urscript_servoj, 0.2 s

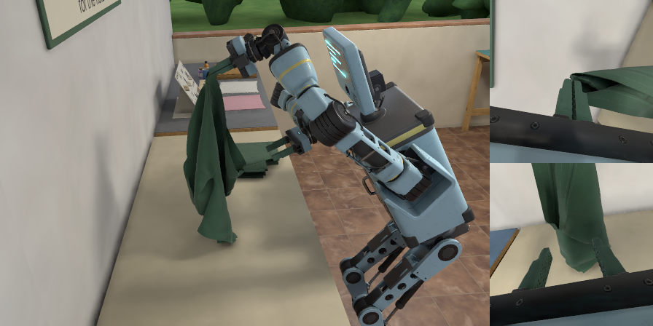R joints 138 10 -86 127 41 -103 101, 465 46 1127, 92 18 -34, 19 -98 0, 61. L joints 157 11 -74 60 65 -83 -40, 646 67 1419, 90 -6 -43, -43 -6 -90, 2. Torso joints 379. Base. Camera 598 1358 1764, -3 -89 -46, -100 5 -3
servoj([2.4015, 0.1684, -1.5051, 2.2088, 0.7074, -1.7936, 1.7565]) # right
rq_move(114) # right
servoj([2.7403, 0.1872, -1.2986, 1.0555, 1.1316, -1.4482, -0.6957]) # left
rq_move(250) # left
set_torso([0.379])
set_base([0.000, 0.000, 0.0000])

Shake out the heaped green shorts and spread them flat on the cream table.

servoj([2.7411, 0.1876, -1.2988, 1.0573, 1.1301, -1.4476, -0.6961]) # left
rq_move(255) # left
